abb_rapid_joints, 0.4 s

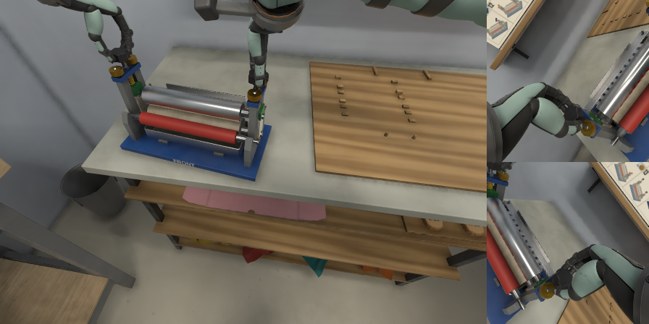R joints 123 47 -76 93 110 -103 106, 591 -24 195, -4 1 -100, 100 0 -4, 27, tips 11 18 105, 18 58 106, 3 58 105. L joints 100 67 -53 79 113 -92 38, 668 243 196, -1 5 -100, -91 42 3, 28, tips 15 -20 104, 18 -61 105, 3 -61 105. Torso joints 125. Base. Head 0 34. Camera 234 0 401, 62 0 -78, 0 -100 0
T_ROB_R: MoveAbsJ [123.1,46.9,-75.7,92.7,110.0,-102.7,106.2], vmax, fine, tool0;
T_ROB_R: g_MoveTo 27.0;
T_ROB_R: Set_thumb [11.0,18.3,104.6];
T_ROB_R: Set_index [18.2,58.0,106.2];
T_ROB_R: Set_middle [3.0,57.8,105.0];
T_ROB_L: MoveAbsJ [100.4,66.8,-53.1,78.9,112.9,-92.4,37.9], vmax, fine, tool0;
T_ROB_L: g_MoveTo 27.5;
T_ROB_L: Set_thumb [14.8,-20.5,104.3];
T_ROB_L: Set_index [17.9,-60.7,105.3];
T_ROB_L: Set_middle [3.1,-60.5,104.7];
Set_torso [125.3];
Set_base [0.0,0.0,0.0];
Set_head [0.0,34.4];

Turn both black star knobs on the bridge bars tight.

T_ROB_R: MoveAbsJ [138.4,33.7,-97.2,77.2,133.8,-119.3,151.8], vmax, fine, tool0;
T_ROB_R: g_MoveTo 12.4;
T_ROB_R: Set_thumb [15.7,34.3,101.6];
T_ROB_R: Set_index [17.3,45.9,103.2];
T_ROB_R: Set_middle [3.3,54.0,103.7];
T_ROB_L: MoveAbsJ [100.0,57.2,-43.6,54.4,139.3,-111.0,-10.8], vmax, fine, tool0;
T_ROB_L: g_MoveTo 13.1;
T_ROB_L: Set_thumb [13.2,-30.8,101.6];
T_ROB_L: Set_index [16.9,-50.7,102.3];
T_ROB_L: Set_middle [4.1,-55.5,103.7];
Set_base [-0.1,-0.1,0.0];
